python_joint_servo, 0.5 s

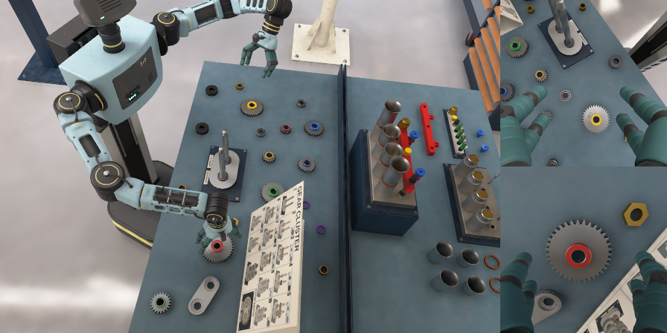R joints 82 33 -87 57 86 -85 -30, 608 -258 938, -1 -1 -100, 59 81 -1, 112, tips 19 -66 131, 19 66 131, -19 66 132, -19 -66 131. L joints 82 71 -56 98 121 -105 28, 429 295 1161, -8 -50 -86, -99 16 0, 80, tips 19 48 131, 19 -48 131, -19 -49 131, -19 48 131. Torso joints 733. Base. Camera 907 -654 2113, -25 49 -83, 87 49 3
right.servo_j([1.434, 0.579, -1.523, 0.992, 1.492, -1.483, -0.523])
right.gripper.move(0.112)
right.move_thumb(0.019, -0.066, 0.131)
right.move_index(0.019, 0.066, 0.131)
right.move_middle(-0.019, 0.066, 0.132)
right.move_ring(-0.019, -0.066, 0.131)
left.servo_j([1.430, 1.247, -0.978, 1.709, 2.105, -1.826, 0.482])
left.gripper.move(0.080)
left.move_thumb(0.019, 0.048, 0.131)
left.move_index(0.019, -0.048, 0.131)
left.move_middle(-0.019, -0.049, 0.131)
left.move_ring(-0.019, 0.048, 0.131)
torso.move(0.733)
base.move(0.000, 0.000, 0.000)

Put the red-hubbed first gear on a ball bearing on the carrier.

right.servo_j([1.434, 0.571, -1.523, 0.981, 1.493, -1.483, -0.525])
left.servo_j([1.430, 1.244, -0.979, 1.700, 2.102, -1.828, 0.474])
base.move(-0.001, -0.001, 0.000)
